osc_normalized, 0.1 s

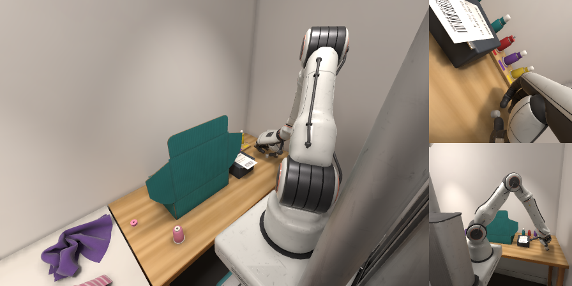R 447 -445 16, 7 -38 -92, 98 19 0, 12, tips 24 43 155, 25 91 157, 9 61 105, -14 57 93, -31 55 84. Base. Camera -63 377 675, 65 -54 -53, -64 -77 -1

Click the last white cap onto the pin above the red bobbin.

[-0.005, -0.003, -0.016, 0.000, 0.000, 0.000, 0.82, 0.000, 0.000, 0.000, 0.000, 0.000, 0.000, 0.000, 0.000, 0.000, 0.000, 0.000, 0.000, 0.000, 0.000, 0.000, 0.000, 0.000, 0.000]
